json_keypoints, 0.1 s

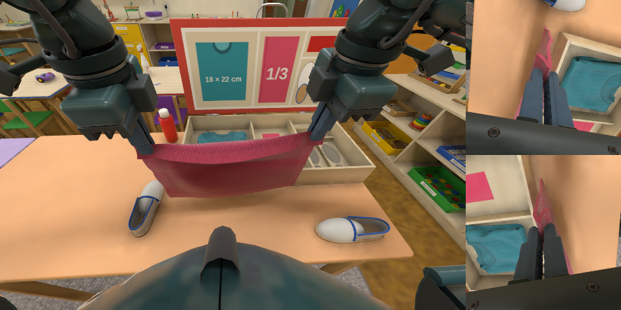R 352 -170 256, 14 1 -99, -99 -5 -14, 4. L 330 132 257, 14 0 -99, 99 6 14, 4. Base. Head -3 45. Camera 110 -4 446, 71 -4 -71, -5 -100 0
{"right": {"points": [334.5, -171.4, 375.1, 363.7, -169.5, 258.0, 339.7, -170.7, 254.6]}, "left": {"points": [313.9, 131.2, 375.6, 342.2, 132.5, 258.3, 318.2, 131.1, 255.0]}, "base": [0.0, 0.0, 0.000], "head": [-0.051, 0.787]}

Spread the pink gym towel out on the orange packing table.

{"right": {"points": [336.2, -171.3, 405.0, 363.5, -169.7, 287.8, 343.8, -170.6, 284.8]}, "left": {"points": [315.6, 130.8, 404.5, 342.1, 132.3, 287.0, 322.3, 131.1, 284.3]}, "base": [-0.1, 0.1, 0.000], "head": [-0.049, 0.787]}
